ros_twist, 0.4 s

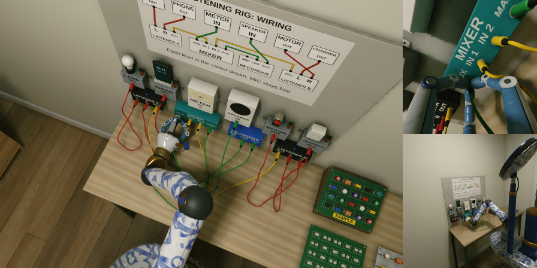R 675 178 109, 100 1 -6, -6 2 -100, 6, tips 0 -11 132, 10 5 132, -10 5 132. Base. Camera 199 -93 1282, 35 13 -93, 38 -92 1

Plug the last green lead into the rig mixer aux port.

twist: {linear: {x: 0.000, y: 0.000, z: 0.000}, angular: {x: 0.00, y: 0.00, z: 0.00}}
gripper: {position: 0.018}
thumb: {thumb_x: 0.000, thumb_y: -0.053, thumb_z: 0.029}
index: {index_x: 0.062, index_y: 0.035, index_z: 0.043}
middle: {middle_x: -0.065, middle_y: 0.038, middle_z: 0.045}
cmd_vel: {linear: {x: 0.000, y: 0.000}, angular: {z: 0.000}}
